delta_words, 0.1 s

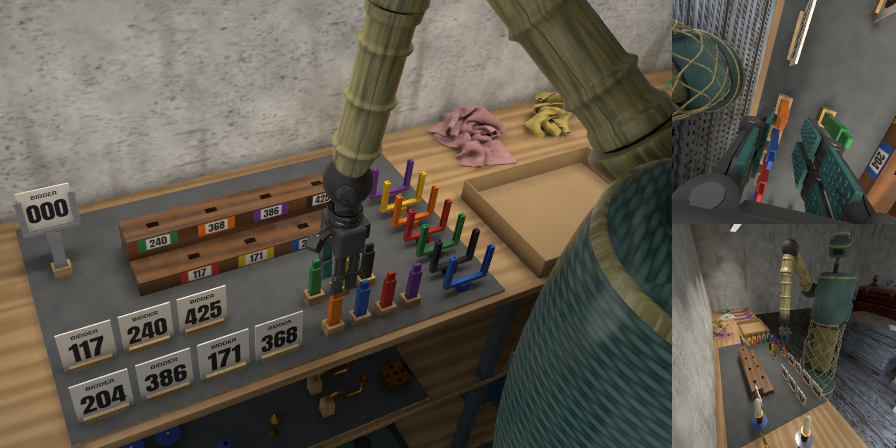R 80 956 939, 1 100 0, -45 1 89, 32. Base. Camera 1121, 5 66 75, 100 -8 0

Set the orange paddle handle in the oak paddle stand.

R down 4 near 1 tipaway 0 B500500500
